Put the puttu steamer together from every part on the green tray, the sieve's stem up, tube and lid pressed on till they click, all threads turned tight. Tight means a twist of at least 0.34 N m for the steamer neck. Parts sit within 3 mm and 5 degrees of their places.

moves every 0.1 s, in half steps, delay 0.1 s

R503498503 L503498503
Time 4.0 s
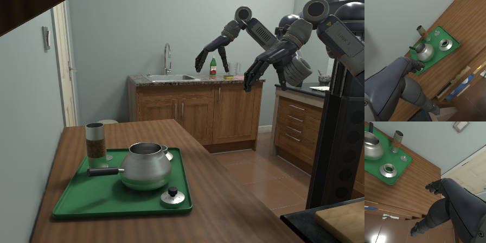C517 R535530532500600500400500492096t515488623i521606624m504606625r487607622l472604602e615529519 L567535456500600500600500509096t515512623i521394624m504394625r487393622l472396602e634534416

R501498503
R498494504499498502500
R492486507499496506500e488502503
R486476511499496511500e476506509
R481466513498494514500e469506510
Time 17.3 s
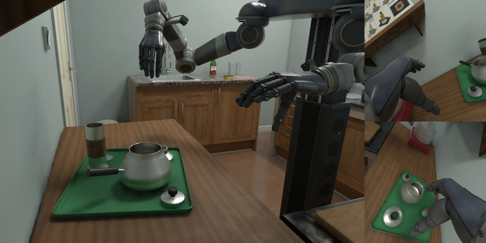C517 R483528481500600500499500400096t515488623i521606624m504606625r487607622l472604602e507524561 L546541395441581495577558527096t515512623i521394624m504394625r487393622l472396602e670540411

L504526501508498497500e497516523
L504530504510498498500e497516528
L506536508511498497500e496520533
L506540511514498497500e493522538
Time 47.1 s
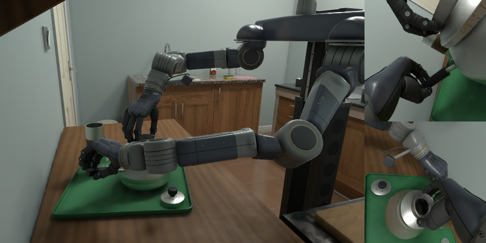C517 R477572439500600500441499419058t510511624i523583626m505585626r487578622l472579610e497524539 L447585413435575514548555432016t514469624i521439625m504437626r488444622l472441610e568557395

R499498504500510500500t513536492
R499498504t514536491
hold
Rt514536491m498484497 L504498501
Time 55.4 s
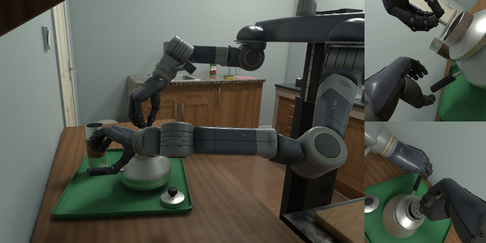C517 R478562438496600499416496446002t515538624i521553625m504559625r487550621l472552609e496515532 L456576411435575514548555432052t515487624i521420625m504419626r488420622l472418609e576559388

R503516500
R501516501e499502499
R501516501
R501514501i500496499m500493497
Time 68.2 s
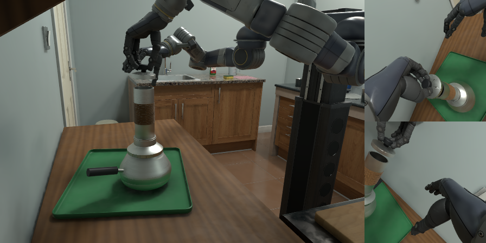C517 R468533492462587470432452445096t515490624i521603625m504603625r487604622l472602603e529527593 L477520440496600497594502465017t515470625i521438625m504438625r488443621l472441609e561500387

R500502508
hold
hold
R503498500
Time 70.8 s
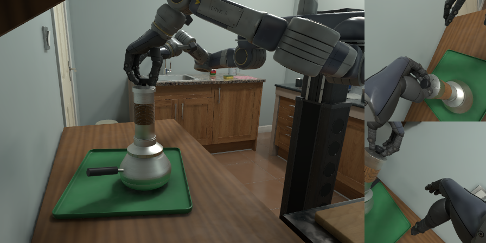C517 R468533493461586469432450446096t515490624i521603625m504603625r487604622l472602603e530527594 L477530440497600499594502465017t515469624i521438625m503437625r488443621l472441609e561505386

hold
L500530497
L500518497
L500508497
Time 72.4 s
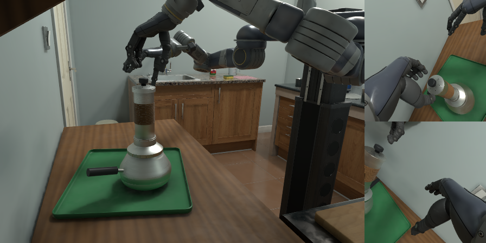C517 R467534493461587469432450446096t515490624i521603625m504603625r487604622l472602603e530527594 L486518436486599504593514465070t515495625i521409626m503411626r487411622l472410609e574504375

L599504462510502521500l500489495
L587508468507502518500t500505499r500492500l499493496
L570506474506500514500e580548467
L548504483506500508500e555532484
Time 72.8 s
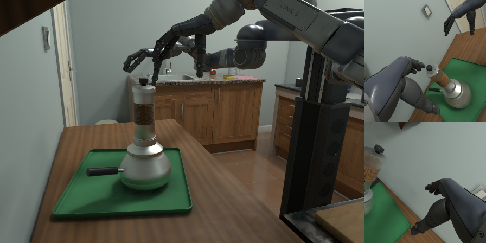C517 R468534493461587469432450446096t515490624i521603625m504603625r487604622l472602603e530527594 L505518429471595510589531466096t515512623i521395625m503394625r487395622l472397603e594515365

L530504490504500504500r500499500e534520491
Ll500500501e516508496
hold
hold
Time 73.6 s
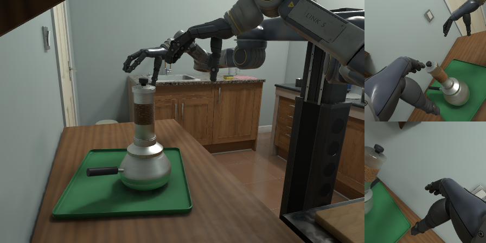C517 R468534493461587469432450446096t515490624i521603625m504603625r487604622l472602603e530527594 L510519427468594512588534467096t515512623i521395625m503394625r487393622l472396602e598517363

hold
hold
hold
hold
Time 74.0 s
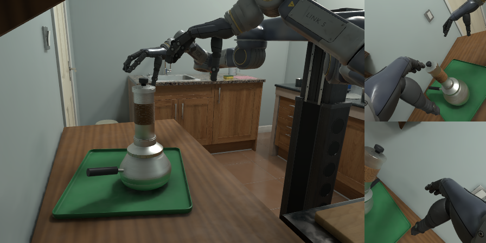C517 R468534493461587469432450446096t515490624i521603625m504603625r487604622l472602603e530527594 L510519427468594512588534467096t515512623i521395625m503394625r487393622l472395602e598517363

hold
hold
hold
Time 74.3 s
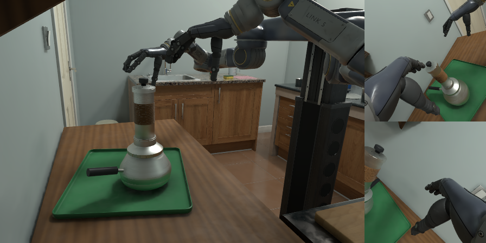C517 R468534493461587469432450446096t515490624i521603625m504603625r487604622l472602603e530527594 L510519427468594512588534467096t515512623i521395625m503394625r487393622l472395602e598517363

hold
hold
hold
hold
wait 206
done
